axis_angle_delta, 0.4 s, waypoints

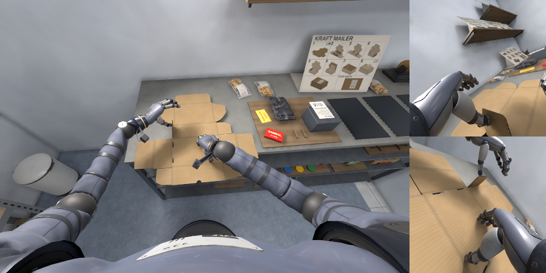R 478 -28 837, 9 0 -100, 89 45 8, 84, tips 15 -3 124, 21 96 125, 5 95 125, -12 96 122, -28 97 106. L 638 112 923, 37 -63 -68, -56 43 -70, 84, tips 14 3 124, 21 -95 126, 4 -96 125, -12 -97 122, -27 -93 108. Base. Head -4 56. Camera 119 -5 1500, 56 -3 -83, -6 -100 0

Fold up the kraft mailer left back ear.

right position: -0.1 -0.1 -1.0; rotation: -0.01 1.00 -0.06 5.3; gripper: 8.4; thumb: 0.5 0.0 0.0; index: 0.0 -0.1 0.0; middle: -0.1 0.2 0.1; ring: 0.0 0.0 0.0; little: 0.0 0.1 0.0
left position: 0.7 -3.6 -3.0; rotation: -0.25 0.00 0.97 0.1; gripper: 8.1; thumb: 0.2 -0.2 0.0; index: 0.0 0.0 -0.1; middle: 0.0 0.0 0.0; ring: 0.0 0.0 0.0; little: -0.1 -0.4 -0.1
base: 0.0 0.0 0.0
head: 0.1 0.0
